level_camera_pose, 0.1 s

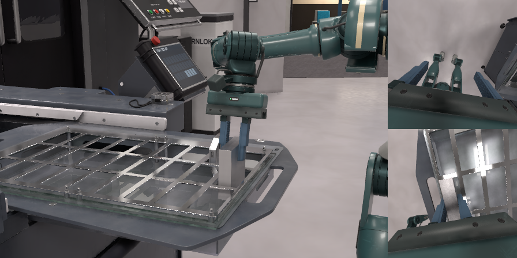R 75 296 936, -9 97 -21, -93 -1 37, 25. L 485 145 854, 0 100 0, -93 0 37, 110. Camera 411, 0 25 97, 100 0 0
R519574484491597479407499537025 L621536463500600500407500537110

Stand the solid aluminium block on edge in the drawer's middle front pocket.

R519579484491597479407499537000 L621536464
